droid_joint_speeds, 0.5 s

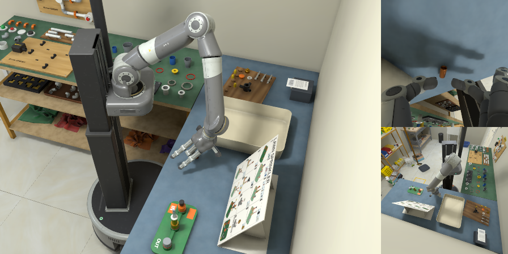R joints -3 51 -43 118 27 64 56, 371 -184 53, -27 25 -93, -80 -60 7, 28, tips 0 -27 158, 30 118 163, 0 24 160, -30 123 159. Torso joints 828. Base. Camera 337 -1371 1413, 0 70 -71, 100 -1 0

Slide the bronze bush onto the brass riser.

[0.02, 0.04, 0.03, -0.01, 0.03, -0.01, -0.01, 0.82, 0.000, 0.000, 0.000, 0.000, -0.002, 0.002, 0.000, 0.000, 0.000, 0.000, 0.000, 0.000, 0.000, 0.000, 0.000, 0.000]
